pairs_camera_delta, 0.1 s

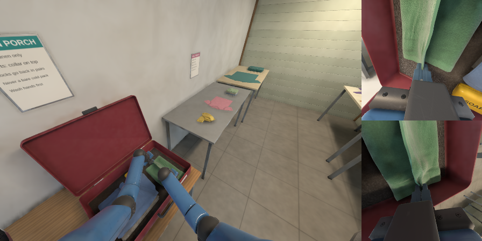R -35 413 847, 25 52 82, 55 -77 32, 6. L -232 324 966, 14 47 87, -60 74 -30, 4. Base. Head 0 38. Camera 921, 0 -79 -62

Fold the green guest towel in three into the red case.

R: position x=-9 y=+15 z=-2 rotation rx=+0.5 ry=+0.3 rz=-0.4 grip=-1 | L: position x=-8 y=+14 z=-3 grip=-2 | head pan=-0.1 tilt=+0.0
